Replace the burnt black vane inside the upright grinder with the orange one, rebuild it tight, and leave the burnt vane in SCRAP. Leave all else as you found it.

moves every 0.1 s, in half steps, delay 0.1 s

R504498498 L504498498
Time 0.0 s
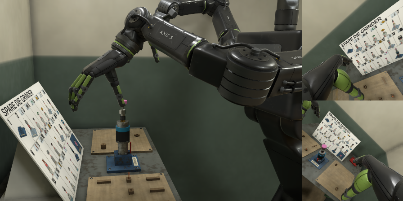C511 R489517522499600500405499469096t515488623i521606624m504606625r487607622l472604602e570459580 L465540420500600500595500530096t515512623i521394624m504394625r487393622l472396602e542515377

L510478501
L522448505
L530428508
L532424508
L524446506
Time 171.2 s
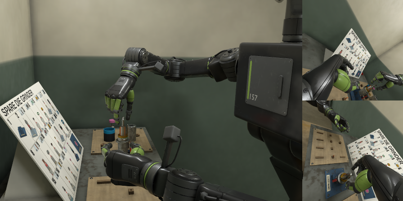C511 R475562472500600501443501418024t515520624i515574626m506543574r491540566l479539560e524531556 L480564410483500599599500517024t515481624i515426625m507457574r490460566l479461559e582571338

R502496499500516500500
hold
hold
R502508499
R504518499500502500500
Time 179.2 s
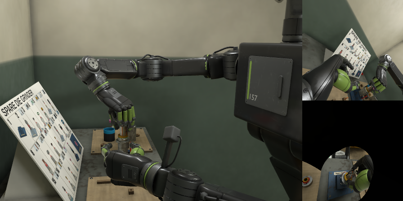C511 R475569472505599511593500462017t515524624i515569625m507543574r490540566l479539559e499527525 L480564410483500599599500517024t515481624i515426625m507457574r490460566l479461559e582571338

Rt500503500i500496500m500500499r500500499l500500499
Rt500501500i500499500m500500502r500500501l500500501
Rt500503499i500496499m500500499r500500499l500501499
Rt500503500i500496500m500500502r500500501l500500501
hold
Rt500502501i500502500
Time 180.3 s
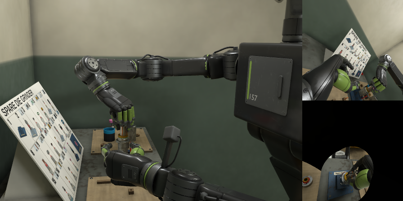C511 R475569472505599511592500462008t515531625i516566625m506543575r490540566l478539560e499527525 L480564410483500599599500517024t515481624i515426625m507457574r490460566l479461559e582571338

Rt500493500i500505500
Rt500489500i500509500
hold
hold
hold
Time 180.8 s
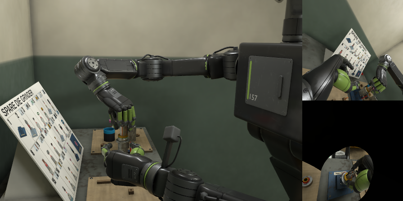C511 R475569472505599511593500462021t515521624i516572625m506543574r490540566l479539559e499527525 L480564410483500599599500517024t515481624i515426625m507457574r490460566l479461559e582571338

Ri500501500
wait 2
R503480501e497482499
R503464501501506502500e500468506
R502468499500538504500e512480530
R502482499496570506500e527494558
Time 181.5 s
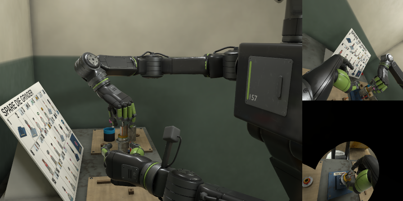C511 R475566472504599511592501460024t515519624i516574625m506543574r490540566l479539559e499524526 L480564410483500599599500517024t515481624i515426625m507457574r490460566l479461559e582571337

R503492503497586508500
R503494503497594508500
R503494503495596509500
R503492501495594509500
R504492499495594509500
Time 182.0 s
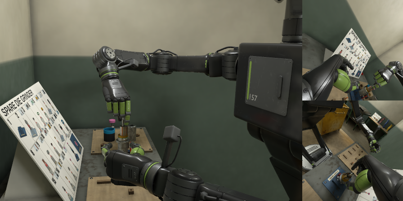C511 R475563473504600505536503407024t515519624i516574625m506543574r490540566l479539559e511523545 L480564410483500599599500517024t515481624i515426625m507457574r490460566l479461559e582571337

R504492499495590509500
R504494499496554506500
R504496499499518503500
hold
hold
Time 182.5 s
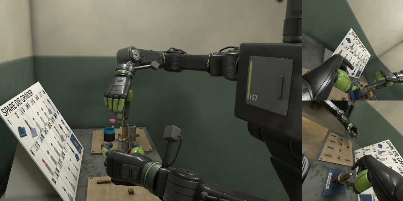C511 R475562472500600500476500403024t515519624i516574625m506543574r490540566l479539559e522521556 L480564410483500599599500517024t515481624i515426625m507457574r490460566l479461559e582571338

R502508499
R504518500
R504524500
R502524499
R502514499
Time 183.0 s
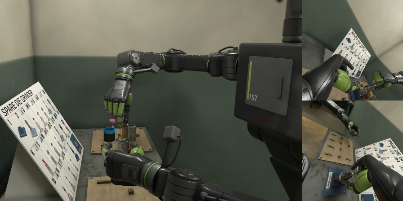C511 R475566473500600500476500403024t515519624i516574625m506543574r490540566l479539559e523522557 L480564410483500599599500517024t515481624i515426625m507457574r490460566l479461559e582571338

hold
hold
Rt500505500i500496500
hold
Ri500496500
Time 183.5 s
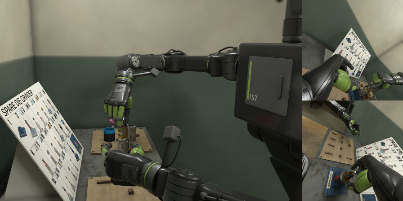C511 R475568473500600500476500403023t515520624i516573625m506543574r490540566l479539559e523523557 L480564410483500599599500517024t515481624i515426625m507457574r490460566l479461559e582571338

Rt499500500i500499500
Rt500504499i500495499m500500499r500500499l500500499
Rt500502500i500498500m500500501r500500501l500500501
Rt500502500i500497500m499500500r500500499l500500499
Rt500500501i500500501m500500501r500500501l500500501
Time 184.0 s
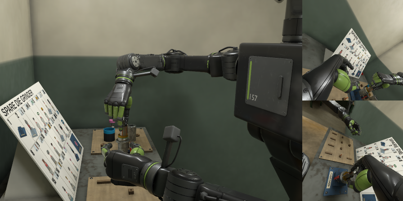C511 R475568473500600500476500403014t515526624i516568625m506543573r490540566l479539559e523523557 L480564410483500599599500517024t515481624i515426625m507457574r490460566l479461559e582571338

Rt500502500i500497500m500500499r500500499l500500499
Rt500505499i500495499m500500497r500500497l500501498
Rt500506499i500494499l501500497
Rm500500497r500500497l501501497
Ri500497499m500500497r500500497
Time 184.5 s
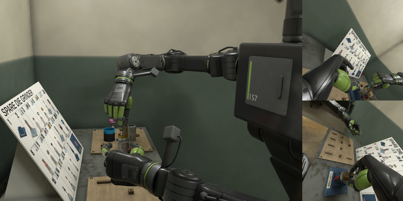C511 R475568473500600500476500403009t515530624i516564625m506543571r490540563l479539557e523523557 L480564410483500599599500517024t515481624i515426625m507457574r490460566l479461559e582571338

Rt500503500i500496499m500500497l500501498
Rm500500497r500501498l500501498
Rt500504499m500501498
R504498499500496500500t500505499i500496499r500501499
R504496499500478500500
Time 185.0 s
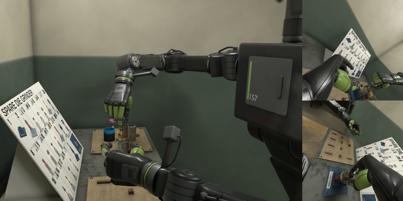C511 R475568473500600500476500403008t515530624i515563625m506544567r490541560l479541554e523523557 L480564410483500599599500517024t515481624i515426625m507457574r490460566l479461559e582571338

R502496499500458500500i501495499
R501496497498448501500
R501496497500446500500e469502471
R504496499500448500500
R504496499500448500500
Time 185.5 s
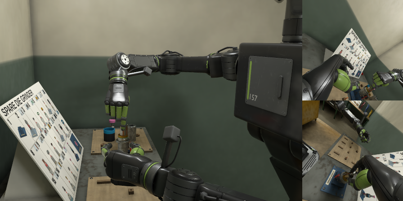C511 R475568473500600500513500401008t515531624i516563625m506544567r490541560l479541554e518524552 L480564410483500599599500517024t515481624i515426625m507457574r490460566l479461559e582571338

R504498499500448500500
R501496497500448500500
R502498499500448500500
R504498499500450500500
R504498499500470500500e481496475
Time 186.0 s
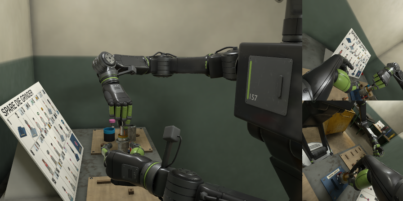C511 R475568472500600500559500420008t515531624i516563625m506544567r490541560l479541554e509526543 L480564410483500599599500517024t515481624i515426625m507457574r490460566l479461559e582571338

Rt500503499i500496499
Rt500501500i500499500
Rt500499500i500501500
Rt500497500i500503500
Rt500495500i500505500
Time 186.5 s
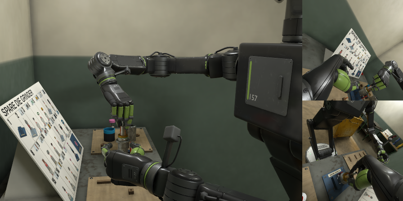C511 R475568472500600499570500428009t515530624i515564625m506544567r490541560l479541554e507525540 L480564410483500599599500517024t515481624i515426625m507457574r490460566l479461559e582571337

Rt500490500i500510500m500499503r500500502l500499502
Ri500508500m500499505l500498503
R504498499500498500500m500500505
Rm500500504r500500502l501499503
Rm500500503
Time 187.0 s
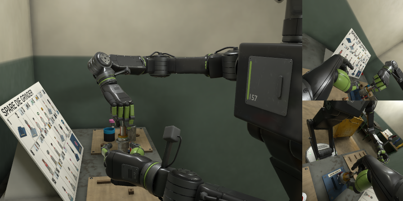C511 R475568472500600500570500428023t515520624i515574625m506543571r490541561l478539556e507525540 L480564410483500599599500517024t515481624i515426625m507457574r490460566l479461559e582571337

Rr500500502
Rr500500502l500500501
Rl500500501
Rr500500502
hold
R502496499r500499501
R502486499
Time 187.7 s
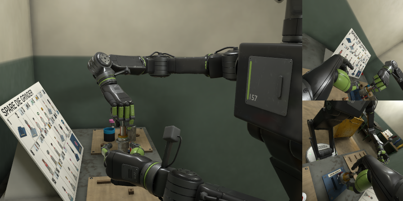C511 R475568472500600500570500429024t515519624i515574625m506543574r490541566l479539559e507525540 L480564410483500599599500517024t515481624i515426625m507457574r490460566l479461559e582571337

R502476499
R504472499
R504474499
R502482499
hold
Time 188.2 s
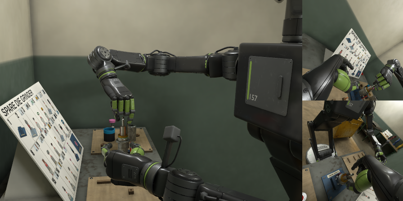C511 R475562472500600499570500429024t515519624i515574625m506543574r491540566l479539559e507524539 L480564410483500599599500517024t515481624i515426625m507457574r490460566l479461559e582571337

hold
hold
R504498499503536501500
R504498499503570501500
R503496503500582500500
R503496501498582501500e548488554
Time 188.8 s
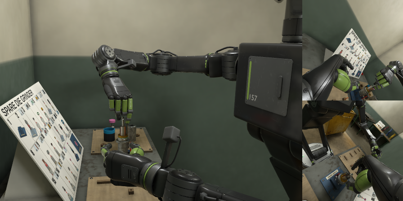C511 R475562472500600501549501413024t515519624i516574625m506543574r491540566l479539559e511523544 L480564410483500599599500517024t515481624i515426625m507457574r490460566l479461559e582571337

R502498499499582503500
R502498499501582502500
R504498499500582500500
R503496497500582500500
R504496499500582500500
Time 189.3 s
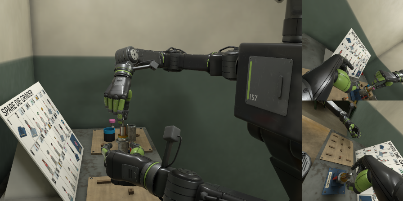C511 R475562473500600501473501404024t515519624i516574625m506543574r491540566l479539559e523521557 L480564410483500599599500517024t515481624i515426625m507457574r490460566l479461559e582571338

R502496499501576502500
R502496499499548503500
R501498497498518501500
hold
R502498499
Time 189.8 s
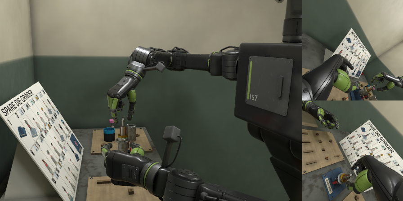C511 R475562472500600499428499430024t515519624i516574625m506543574r491540566l479539559e525520558 L480564410483500599599500517024t515481624i515426625m507457574r490460566l479461559e582571338

R504498499
R504506499
R504518499
R503524501
R503524501t500505500i499496500
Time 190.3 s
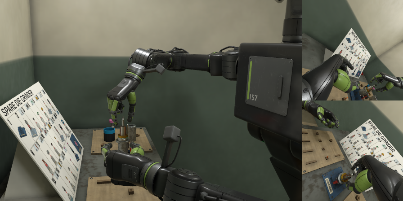C511 R475564472500600500428500430024t515519624i516574625m506543574r491540566l479539559e525521558 L480564410483500599599500517024t515481624i515426625m507457574r490460566l479461559e582571338

R502514499
Ri500496500
Rt500501500
Rt501504499i501494499m500500498r500501498l500501499
Rt501505499m500500497r500500497l500500498
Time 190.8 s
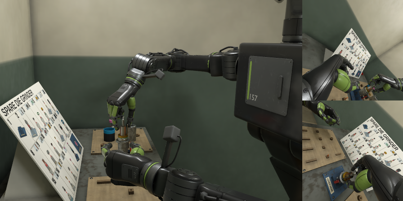C511 R475568472500600500428500430018t515524624i515570625m506543574r491540566l479539559e525522559 L480564410483500599599500517024t515481624i515426625m507457574r490460566l479461559e582571338

Ri500495499m500500497l501500497
Rt499499501i499501501m500500502r500500502l500500501
Rt500500501i500499500m500500502r499500502
Rt500503500i500497500m500501499r499501499l500501500
Rt500505499i500495499m500500497r500500497l501500497
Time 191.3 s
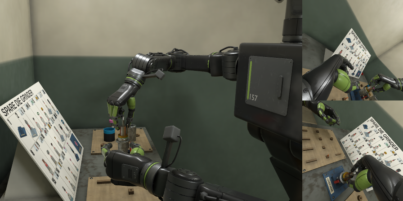C511 R475568472500600500428500430013t515527624i515566625m507543573r490540565l479539559e525522559 L480564410483500599599500517024t515481624i515426625m507457574r490460566l479461559e582571338

Rt500504499i500496499m500500497r500500497l501500497
Rm500500497r500500497l500500498
Rl500501498
Rr500501498
Rm500500499
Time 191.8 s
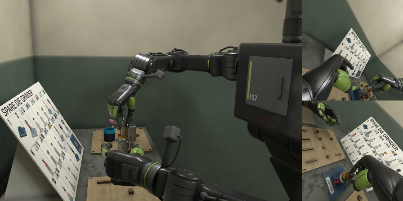C511 R475568472500600500428500430008t515530624i515563624m507544568r490540561l479540555e525522559 L480564410483500599599500517024t515481624i515426625m507457574r490460566l479461559e582571338

R502498499500496500500
R502496499500476500500t500503500
R501494502500454500500
R498496501500446500500i500497500r500501499
R499496498500444500500t500504499m500500499e486496491
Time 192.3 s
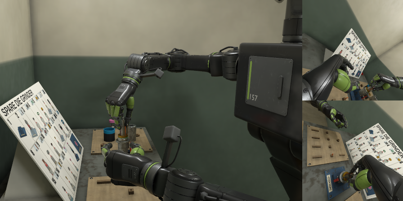C511 R474568473500600500446500416008t515530624i515563624m507544567r490541560l479540554e525522559 L480564410483500599599500517024t515481624i515426625m507457574r490460566l479461559e582571338

R501496497500442500500i500496499l500500499
R502496499500450500500t500504499i501495499
R502498499500492500500t500504499
R503498501501534502500
R505496502501552502500
